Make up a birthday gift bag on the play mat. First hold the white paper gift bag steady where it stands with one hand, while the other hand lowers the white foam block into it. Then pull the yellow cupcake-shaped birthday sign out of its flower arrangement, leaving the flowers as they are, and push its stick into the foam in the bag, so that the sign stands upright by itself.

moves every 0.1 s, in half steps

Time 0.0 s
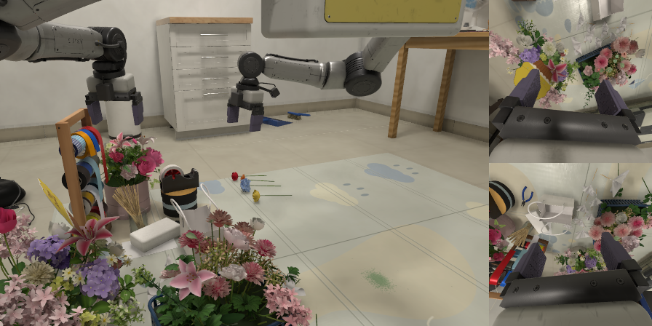C520 R499565513488599501565508425094e586527513 L422550463500599512600501493094e408495377

hold
B502500500
B508500500
B516500500
B525500500
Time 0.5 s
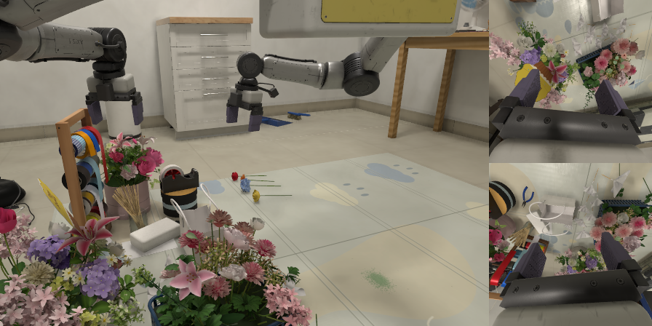C520 R498566516488599500565508425094e585527516 L421550465500599512600501493094e407495380

B533500500
B541500500
B547500500
B553500499
B558500499
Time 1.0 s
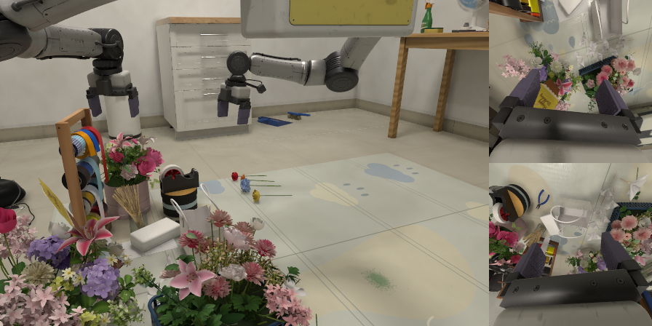C520 R489566539488599501565508424094e576527537 L412550489500599512600501492094e398495401

B563500500
B567500500
B570500500
B571500500
B572500500
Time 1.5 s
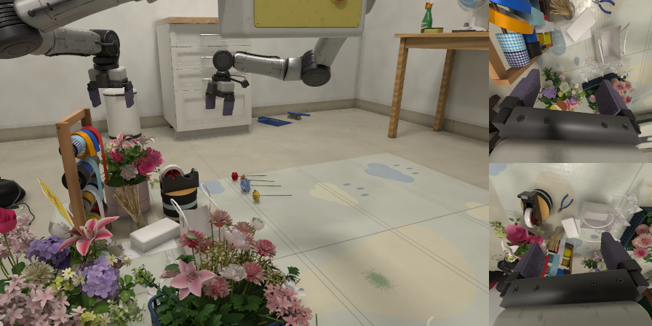C520 R475565574488599501565508425094e563527570 L398550523500599513600501492094e385495434

B572500499
B571500499
B569500499
B566501500
B562501500
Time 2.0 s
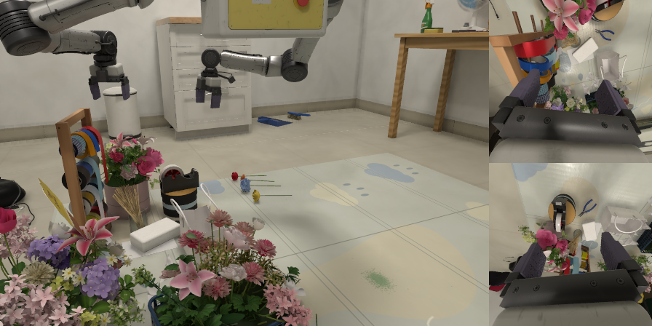C520 R462565606488599501565508424094e549527605 L386550555500599513600501492094e371495469

B557500500
B552500500
B546500500
B539500500
B531500500
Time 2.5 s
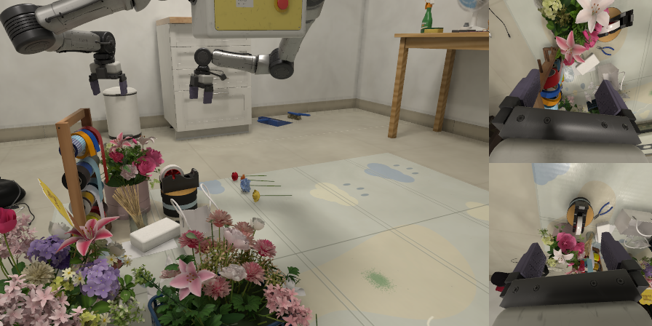C520 R452565632488599501565508424094e539527629 L375550582500599513600501492094e361495494

B523500500
B515500499
B507500499
hold
hold
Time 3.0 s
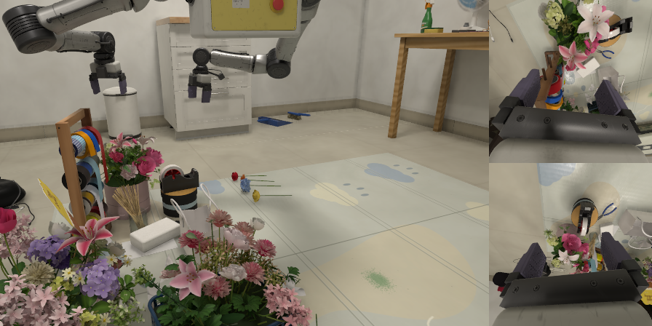C520 R450565637488599501565508424094e537527636 L373550587500599512600501492094e358495501

hold
hold
hold
hold
hold
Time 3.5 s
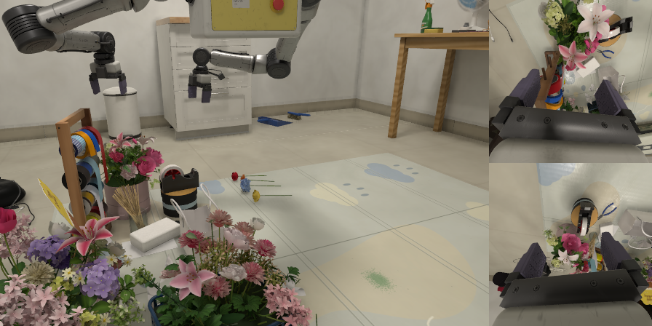C520 R450565637488599501565508424094e537527636 L373550586500599513600501492094e358495500

hold
hold
hold
R500502502 L500502502
R500514500e500514500 L500514500e500514500
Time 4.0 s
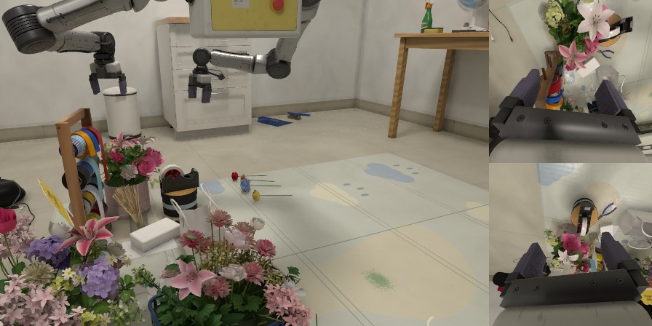C520 R450566637488599501565508424094e537527636 L373550586500599512600501492094e358495501

R500528498e500528500 L500528500e500526500
R500532498e500534500 L500532498e500532500
R500520500e500522500 L500520498e500522500
hold
hold
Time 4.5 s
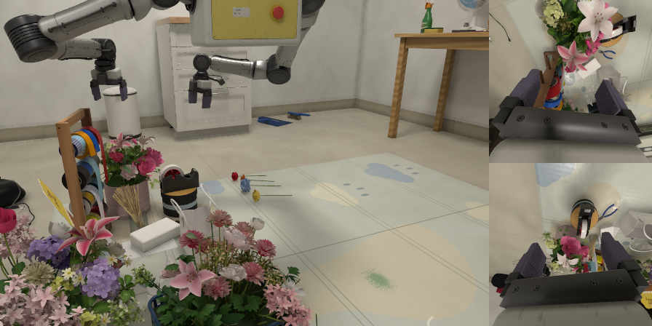C520 R450571636488599501565508424094e537533636 L373555586500599512600501492094e358501500

hold
hold
hold
L502500500
L506500503503498496500
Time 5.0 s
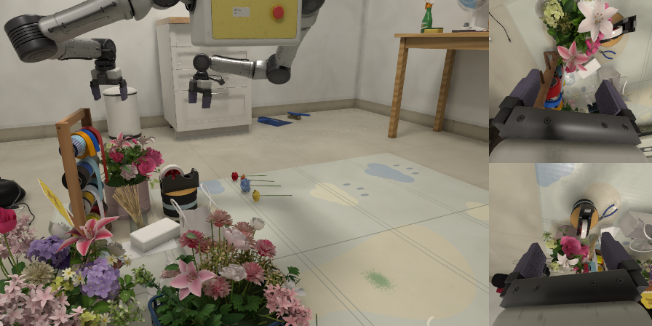C520 R450571636488599501565508424094e537533636 L373556586500599513600501492094e358501500

L515500509506496491500
R500500500 L528500513507492483500
L541500520511488476500e504512501
L550498526514484470500e504512499
L560492530517480463500e507516497
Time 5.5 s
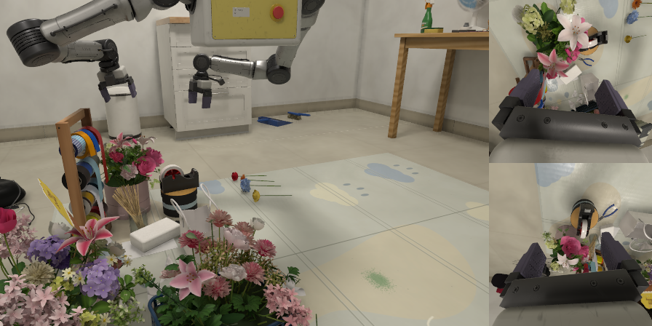C520 R450571636488599501565508424094e537533636 L383555591518596523598481502094e359503500

L567482535519476455500e511522496
L574474540521470445500e513526494
L575462545520466439500e515526495
L572450548519462430500e518530493
L564436551518456424500e520532492
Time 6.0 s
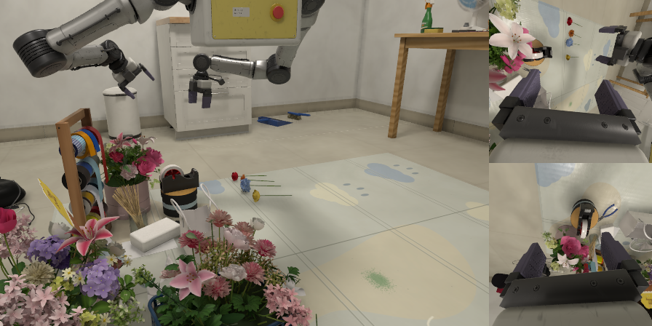C520 R450571636488599501565508424094e537533636 L402545603553568550569431521094e363510499

L552426550516452417500e522534490
L535416549511450408500e527536489
L515410550508446402500e530540489
L492412545503444397500e533540486
L466418538500444392500e536542484
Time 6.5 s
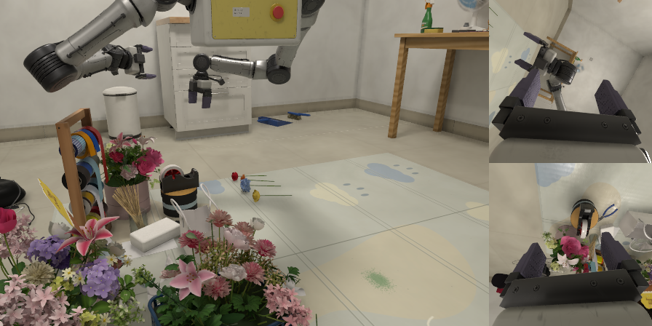C520 R450571636488599501565508424094e537533636 L407523615555512582478407528094e370520497

L442428530499444386500e537540485
L423446520495444383500
L409466509494444381500
L401488498492446378500
L399516485492446378500
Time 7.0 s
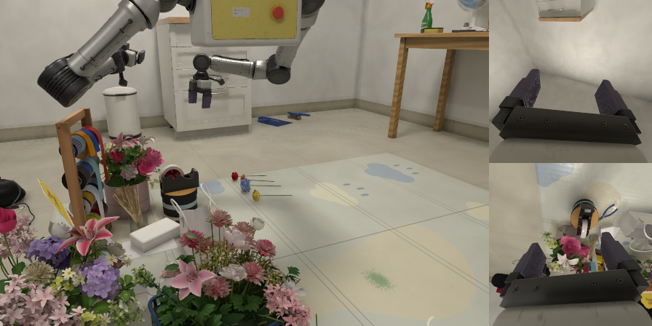C520 R450571636488599501565508424094e537533636 L384513618500484599402482497094e379529492

L406542472490448380500
L418566460488450382500
L434586451485450385500
L454598442484452389500
L477604437483454393500
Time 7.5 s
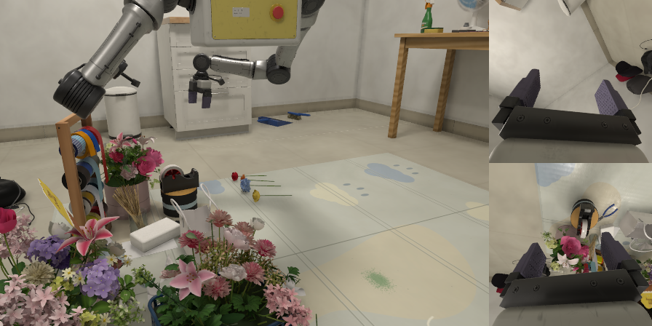C520 R450571636488599501565508424094e537533636 L367531608458518589437565458094e391536486

L500604433480456399500
L521600433479458406500
L537592432477462414500
L549580432476466420500
L555566433475470426500
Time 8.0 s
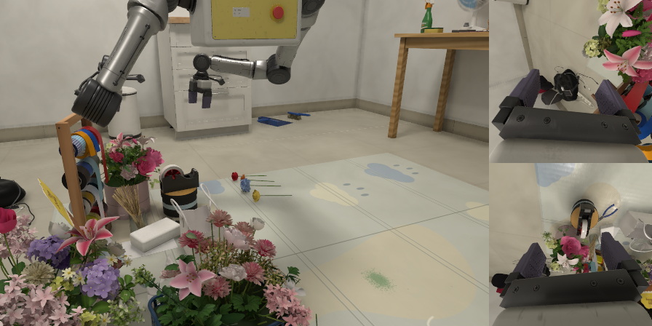C520 R450571636488599501565508424094e537533636 L375558588469572562529570434094e404541481

L559554438474474434500
L560542442476478443500
L559532448477480449500
L553524455479484457500
L546516462482488464500
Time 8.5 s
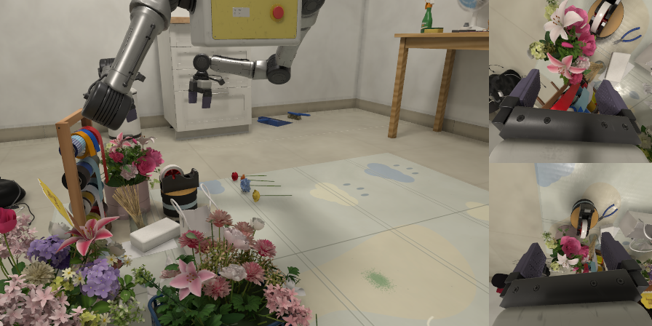C520 R450571636488599501565508424094e537533636 L390567574499591542567532433094e411542477

L537510468485492471500
L527504475488494477500e513504496
L519502483492496486500
L512502492495498493500
hold
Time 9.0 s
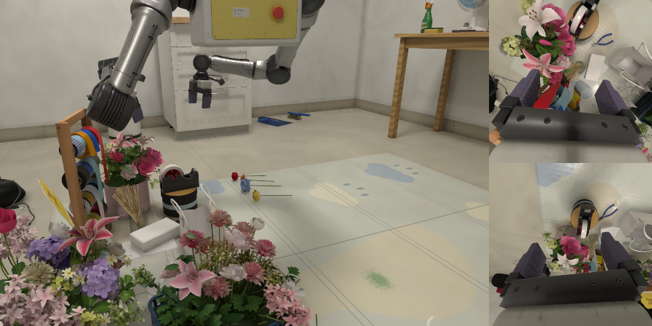C520 R450571636488599501565508424094e537533636 L396568569511593535574516434094e414543476

hold
hold
hold
R523516484499478504460 L515512462
R545532468499456508460 L533528423
R561542457498446510460 L544540405
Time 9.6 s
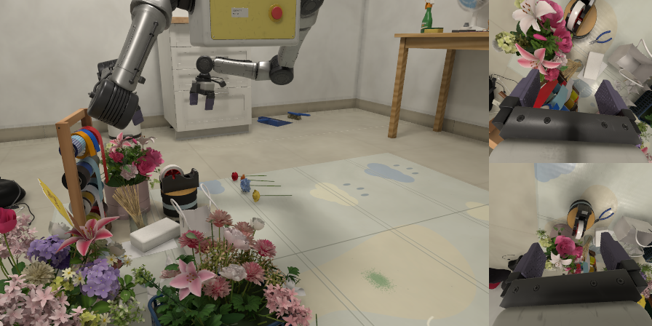C520 R453574634485599499575510435088e543534636 L398571562511593535574516434094e421539468

R564542453498446510460 L542546408
R556538460498446510465e565498502 L530552424
R549536465500446510500 L521558441
R549536468500446510500 L517566454
R554538463499446508500 L516576458
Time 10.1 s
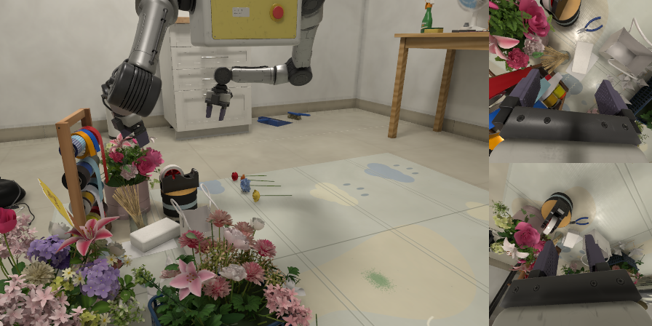C520 R469585623479597489596518479044e560535635 L406585542511593535574516434094e438529455

R558540460499446508500 L517586465
R559540458498446510500 L513594472
R556538460498446510500 L507598483
R552536463498446510500e538488501 L502602488
R551536465499448508500e532488502 L501604492
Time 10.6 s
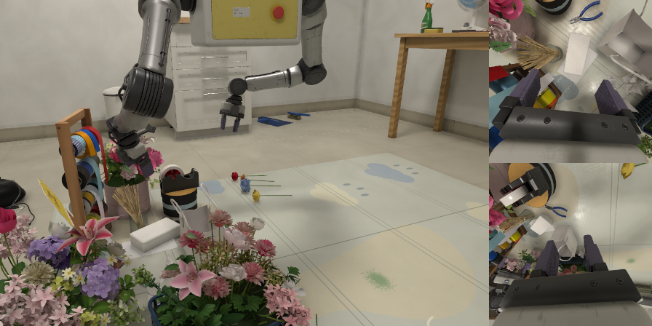C520 R484595612480595477592526527044e572533634 L409611535512593535574516434094e444532458

R555536466499448508500e531490500 L501604492500500500500
R554534463499450508500e527492499 L503604494
R547532466499456508500 L503604494
R537526474499464506500 L500598498
R528520481499472506500 L498590500
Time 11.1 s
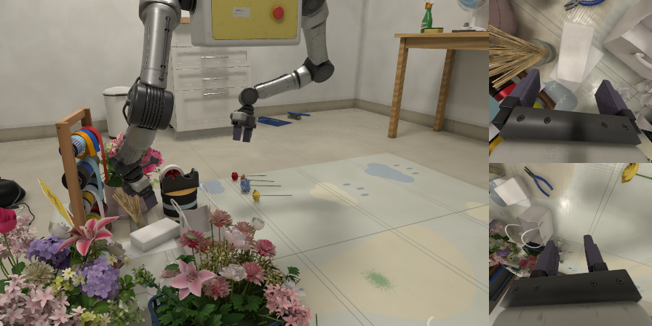C520 R497604603484594469571533562044e579531634 L410639534512593535574516434094e441542468

R518512489499482504500 L498578500
R511508494500490502500 L498566500
R505504497500494500500 L500552500
L500540500
L500528498
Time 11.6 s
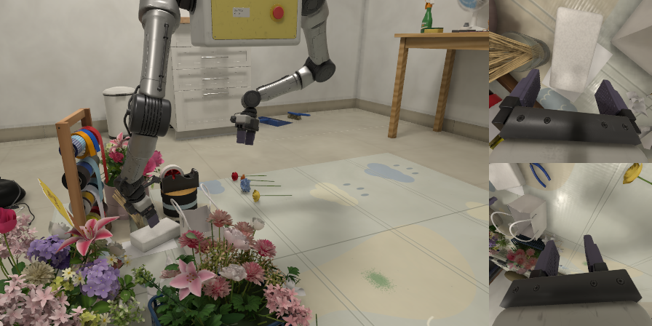C520 R500606601486593467564534569044e580531633 L410655534512593535574516434094e438549478

L498518500
R500500500 L500508500
hold
hold
L492528499500502500500
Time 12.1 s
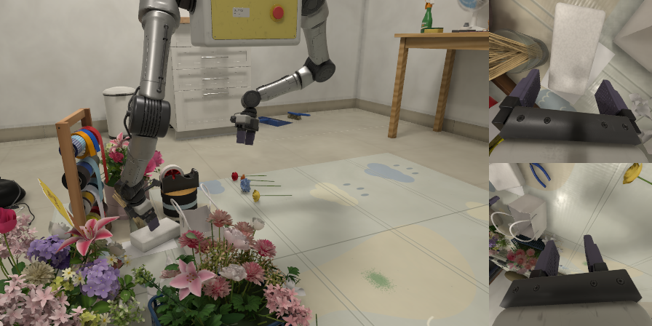C520 R500606601486593467564534569044e580531633 L410658534512593535574516434094e437550480

L486556499
L485560503500502500500
L491550504
L495530505
L495512505498500498500
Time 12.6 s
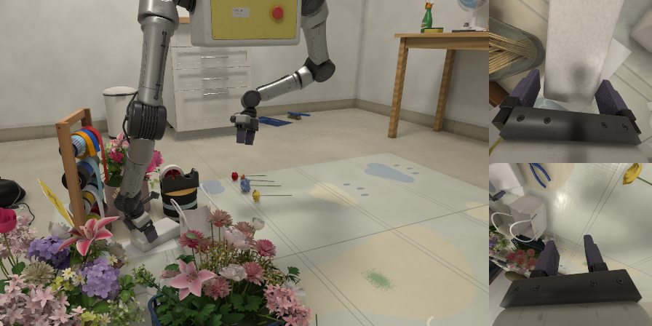C520 R500606602486593467564534569044e580531633 L407670535512593535573516433094e431556493

L493508503492500490500
L494514501486500485500
L493524503486500485500
L497532504488500488500
L501524504
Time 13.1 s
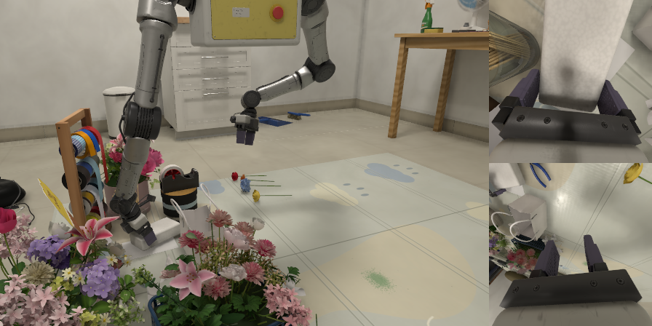C520 R499606601486593467564534569044e580531633 L406675535522594526574502432094e425558504

hold
hold
L501500492498500500460
L499500496500500500460
L498500502500500500460
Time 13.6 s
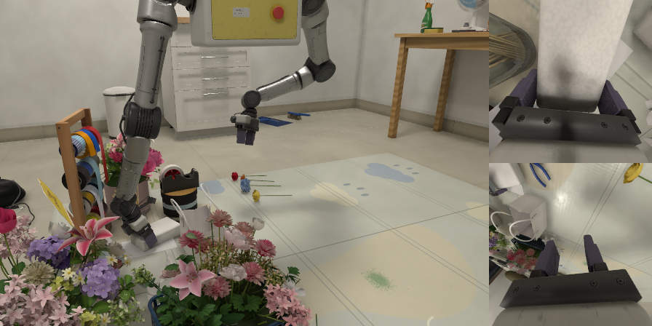C520 R500606601486593467564534569044e580531633 L406677535523594525574500432094e424558507

L501500504500500500461
L502500502
hold
hold
hold
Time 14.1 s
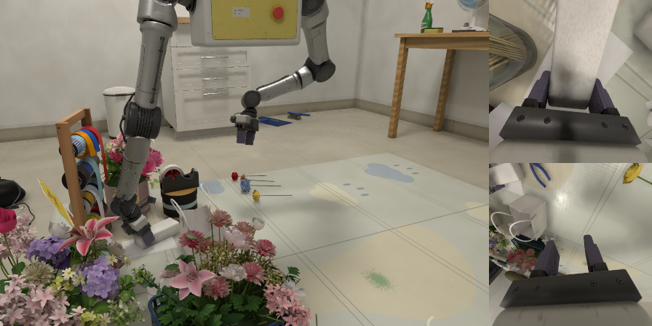C520 R500606601486593467564534569044e580531633 L406677535523594525574500432059e424558507

hold
L500500500500500500495
L500496500
L500472500
L500444500e504474411
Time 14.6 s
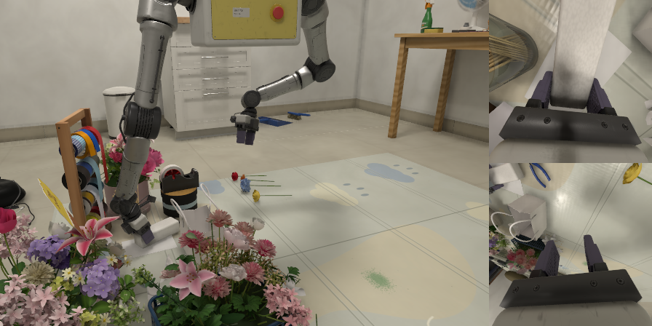C520 R500606602486593467564534569044e580531633 L406674536523594525574500432055e425558503

L501426496e502466401
L501412496
L500400500
L505394505500500498496
L513398508500500498509
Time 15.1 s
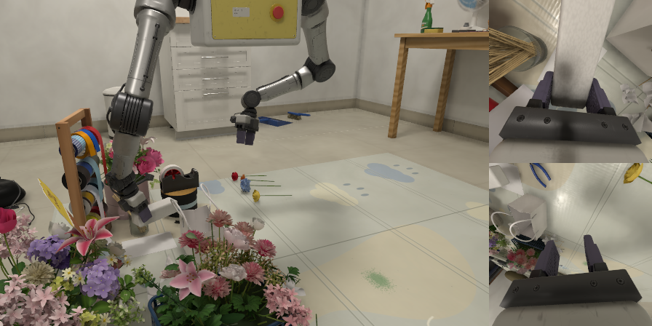C520 R500606601486593467564534569044e580531633 L407651535523594525574500432053e426547478

L522402510
L530408512
L540414516
L535436517
L519468510
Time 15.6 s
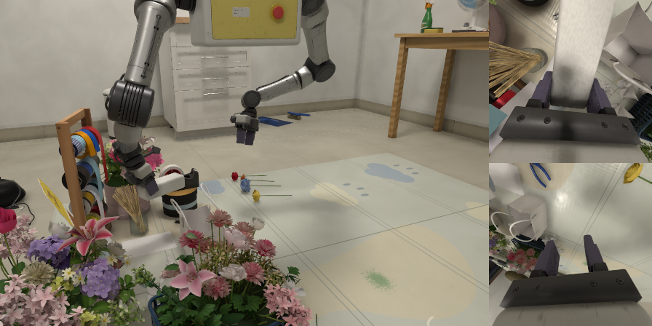C520 R500606601486593467564534569044e580531633 L415628538523594525574500432055e432539465

L503492505
hold
L498500502502500500496
hold
L500502498500500500500
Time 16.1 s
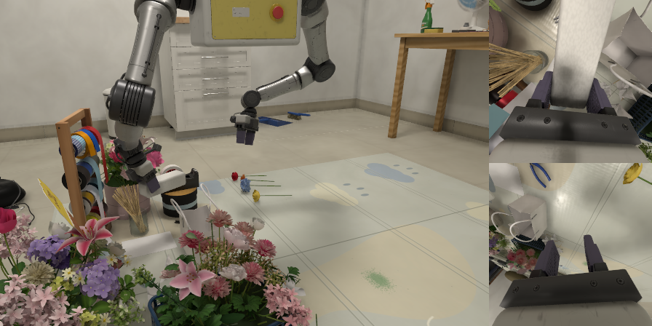C520 R499606601486593467564534569044e580531633 L415627539523594526574500432055e432539465

hold
L500500500
hold
L521478508500500500496
L545454519500500500508
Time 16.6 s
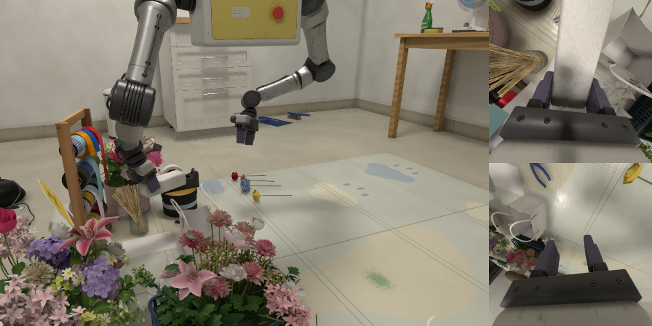C520 R499606601486593467564534569044e580531633 L417625540523594526574500432053e433538464

L562440526
L566438529
L564436528
L562436528500498500500
L560436528
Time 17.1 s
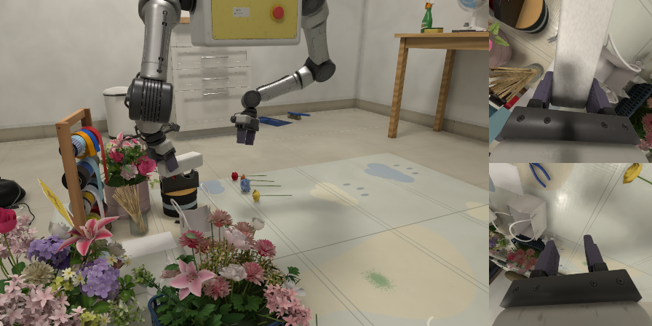C520 R500606601486593467564534569044e580531633 L433609547523594525574500433054e445537462

L562438526
L562438526e542498504
L562438528e541500508
L562436528e546502513
L560438528500498500500e550502515
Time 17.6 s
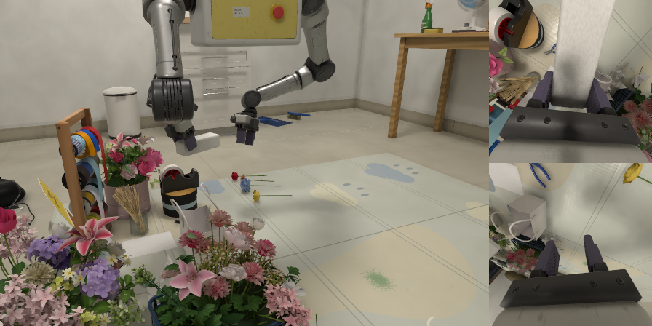C520 R500606601486593467564534569044e580531633 L450592554523594526574500433054e458536463

L541458518
L517484507
hold
L496500499
hold
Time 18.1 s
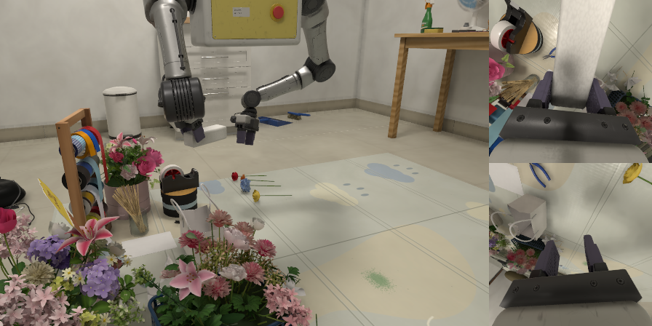C520 R500606601486593467564534569044e580531633 L455586556522594526575500434054e462537465

B500500503
B500500510
B499500520
B498500529
B498500538
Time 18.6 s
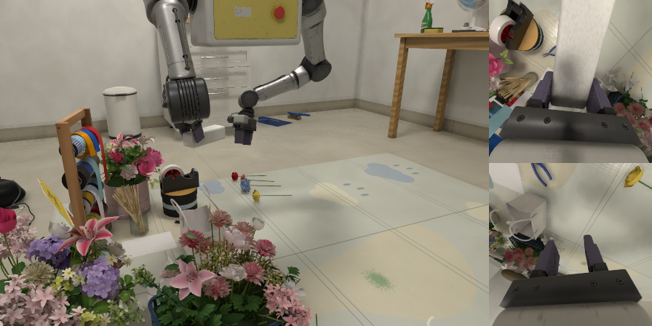C520 R497606601488593466560534572044e575531637 L454586554521594527578500438054e466537463

B498500546
B498500553
B497501560
B496501566
L498500498 B496500571
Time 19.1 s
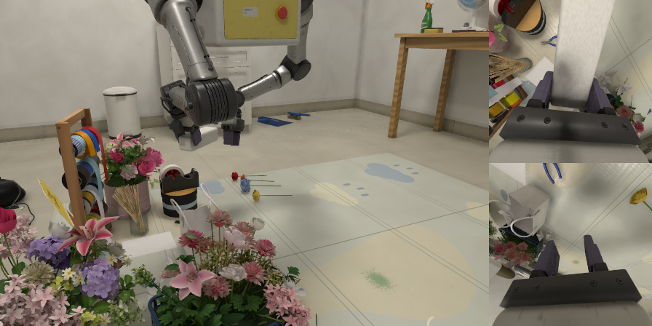C520 R484606598495593464544534583044e554531649 L452586543515594531589500455054e483537456

B496501576
B496502579
B496502582
B496501584
B496502584
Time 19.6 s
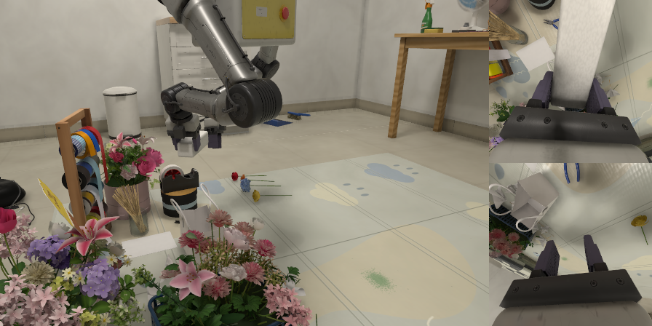C520 R468606588505593464518534592044e520531657 L454586526506594534599500483054e508536452

B496503583
B496502582
B497502579
B498503576
B497503571
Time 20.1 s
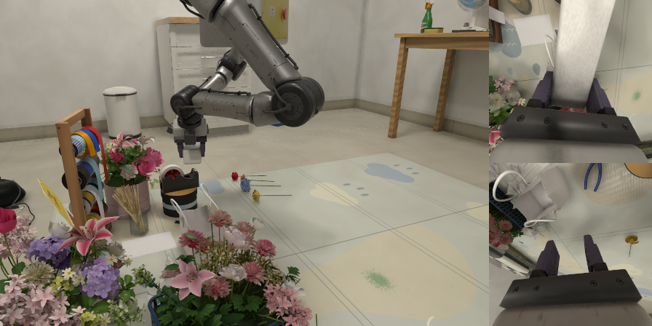C520 R455606573516593468490534593044e483531655 L460586510495594534599500513054e533536455

B497502566
B498502560
B499502554
B499502546
B499502538
